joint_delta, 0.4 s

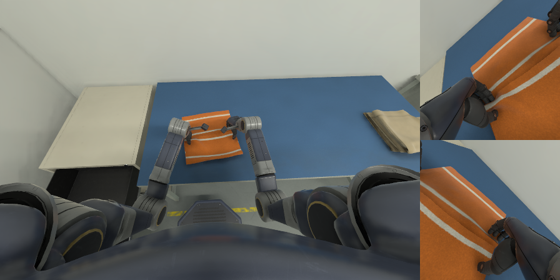R joints 1 14 -7 83 6 -60 -7, 533 -146 230, -1 0 -100, 98 21 -1, 68, tips 14 4 125, 21 86 126, 4 88 125, -12 82 122, -28 83 109. L joints -18 14 -1 86 -11 -77 25, 484 91 235, -19 -2 -98, -98 -10 19, 19, tips 15 -29 124, 21 -63 126, 4 -64 125, -12 -63 122, -28 -66 109. Torso joints 648. Base. Head -3 60. Camera 99 -3 904, 49 -3 -87, -5 -100 0

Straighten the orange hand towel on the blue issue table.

R501496500497501507498498t500502500i500499500m500500500r500501500 L504518503478505495493481t499493500i500509500m500508500r500508500l500508500 B500500500
